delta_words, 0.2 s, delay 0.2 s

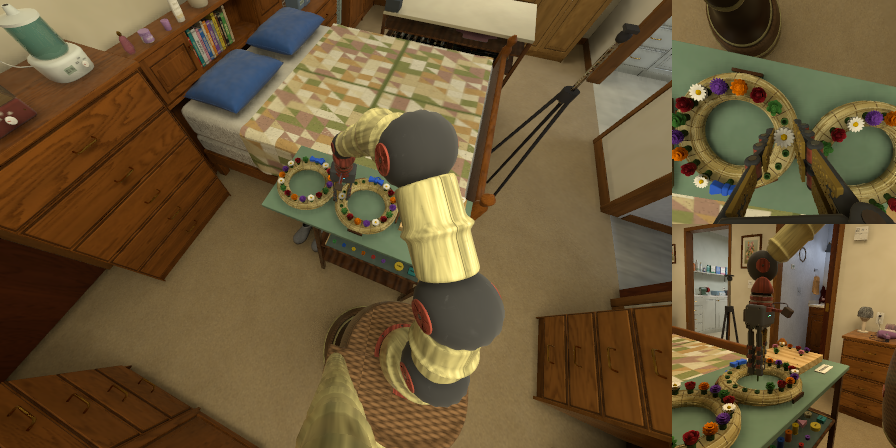R 28 796 531, 0 100 -1, -99 0 17, 29. Base. Camera 1717, 0 90 45, 100 0 0

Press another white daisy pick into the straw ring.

R down 34 close 6 B500500500
